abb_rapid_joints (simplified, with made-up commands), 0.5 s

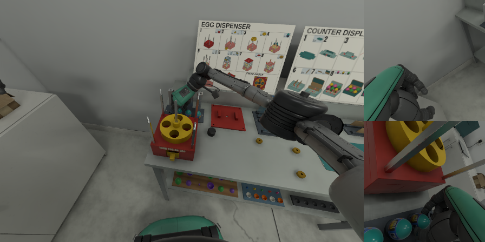R joints 79 18 -77 46 111 -75 -105, 602 -53 843, 23 12 -97, -50 87 -1, 15, tips 15 26 125, 15 68 126, 6 44 75, -10 41 66, -21 39 60. L joints 52 100 -30 105 104 -66 -5, 454 441 1088, 0 0 -100, -97 25 0, 13, tips 15 -27 124, 15 -67 126, 6 -43 74, -10 -40 66, -21 -39 60. Torso joints 246. Base. Head -6 41. Camera 136 -9 1296, 66 -8 -75, -11 -99 1
T_ROB_R: MoveAbsJ [79.2,17.7,-76.8,45.8,111.3,-74.8,-105.4], v10, fine, tool0;
T_ROB_R: g_MoveTo 14.6;
T_ROB_R: Set_thumb [15.1,26.2,124.9];
T_ROB_R: Set_index [15.1,68.0,125.9];
T_ROB_R: Set_middle [6.1,43.7,74.6];
T_ROB_R: Set_ring [-10.0,40.6,66.4];
T_ROB_R: Set_little [-21.1,39.5,59.9];
T_ROB_L: MoveAbsJ [51.6,99.9,-30.0,105.3,103.9,-65.6,-4.6], v10, fine, tool0;
T_ROB_L: g_MoveTo 13.2;
T_ROB_L: Set_thumb [14.8,-26.6,124.5];
T_ROB_L: Set_index [15.2,-66.6,125.9];
T_ROB_L: Set_middle [5.9,-43.0,73.8];
T_ROB_L: Set_ring [-9.8,-40.0,66.0];
T_ROB_L: Set_little [-21.4,-38.6,59.7];
Set_torso [245.8];
Set_base [0.0,0.0,0.0];
Set_head [-6.1,41.4];

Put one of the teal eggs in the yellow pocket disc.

T_ROB_R: MoveAbsJ [79.2,17.6,-76.8,45.7,111.2,-74.8,-105.4], v10, fine, tool0;
T_ROB_R: g_MoveTo 0.0;
T_ROB_R: Set_thumb [15.5,35.5,122.4];
T_ROB_R: Set_index [15.9,57.4,123.7];
T_ROB_R: Set_middle [6.2,43.8,68.5];
T_ROB_R: Set_ring [-10.0,40.5,61.6];
T_ROB_R: Set_little [-20.3,40.1,55.6];
T_ROB_L: MoveAbsJ [51.6,99.9,-30.0,105.3,103.9,-65.7,-4.6], v10, fine, tool0;
T_ROB_L: g_MoveTo 13.5;
T_ROB_L: Set_thumb [14.6,-26.7,124.5];
T_ROB_L: Set_index [15.0,-66.3,125.8];
T_ROB_L: Set_middle [5.7,-43.3,73.4];
T_ROB_L: Set_ring [-10.0,-40.0,66.4];
T_ROB_L: Set_little [-21.0,-39.1,59.3];
Set_base [0.1,0.1,0.0];
Set_head [-6.0,41.4];
